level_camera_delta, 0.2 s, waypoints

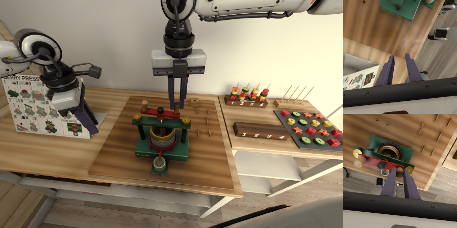R 18 272 317, 0 100 1, 100 0 8, 20. L -276 344 283, 0 100 0, 40 0 -91, 31. Base. Head -14 45. Camera 549, 0 71 71, 100 0 0

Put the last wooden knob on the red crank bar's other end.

R500505501500500500491 L500500500500500500500 B500500500 E501500
